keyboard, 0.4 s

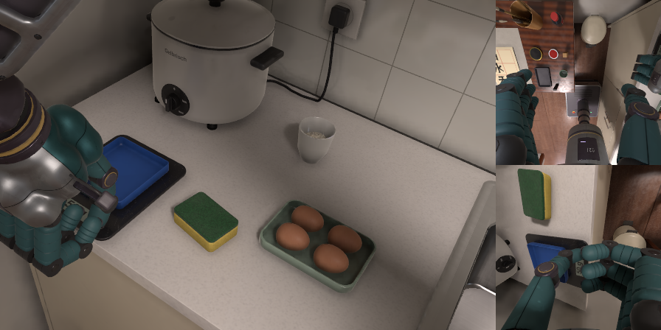R -177 593 523, 21 92 32, -51 38 -77, 0, tips 0 0 231, 37 18 174, 0 18 173, -37 18 174. L -370 387 219, 0 100 0, 56 0 83, 202, tips 0 120 232, 37 -117 234, 0 -117 234, -37 -117 234. Camera 639, 7 66 75, 99 -10 0

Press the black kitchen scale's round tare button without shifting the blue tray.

R> r16 w1 thumb 0 2 1 L> f1
